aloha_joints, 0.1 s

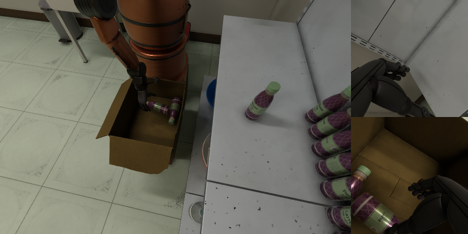R joints 102 80 14 95 -6 -28 8, 87 -494 429, 32 33 -89, -16 -90 -40, 76, tips 13 -5 104, 17 83 105, 3 84 105, -11 85 102. L joints -40 34 -4 122 92 -33 -69, 426 -46 890, 0 0 -100, -100 0 0, 81, tips 13 10 103, 18 -89 104, 3 -89 105, -11 -90 102. Torso joints 26. Camera 322 -978 1191, -10 48 -87, 98 20 0
[-0.703, 0.594, -0.076, 2.135, 1.606, -0.579, -1.202, 1.00, 0.013, 0.010, 0.103, 0.018, -0.089, 0.104, 0.003, -0.089, 0.105, -0.011, -0.090, 0.102, 1.777, 1.388, 0.252, 1.652, -0.099, -0.484, 0.148, 0.94, 0.013, -0.005, 0.104, 0.017, 0.083, 0.105, 0.003, 0.084, 0.105, -0.011, 0.085, 0.102, 0.026]

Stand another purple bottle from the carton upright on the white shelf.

[-0.702, 0.594, -0.076, 2.135, 1.606, -0.579, -1.201, 1.00, 0.013, 0.010, 0.103, 0.018, -0.089, 0.104, 0.003, -0.089, 0.105, -0.011, -0.090, 0.102, 1.779, 1.425, 0.251, 1.620, -0.108, -0.486, 0.150, 0.94, 0.013, -0.005, 0.104, 0.017, 0.083, 0.105, 0.003, 0.084, 0.105, -0.011, 0.085, 0.102, 0.026]
